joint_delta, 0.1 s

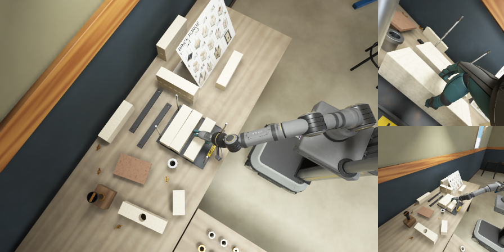R joints -44 66 -4 53 -53 34 82, 604 382 80, 20 4 -98, 98 0 20, 62, tips 13 2 105, 18 77 106, 3 77 105. Torso joints 581. Base. Camera 522 636 1243, 14 -23 -96, -86 -51 0

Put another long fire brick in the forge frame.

R416480385595379444711499t500500500i500501500m500499500 B500500500
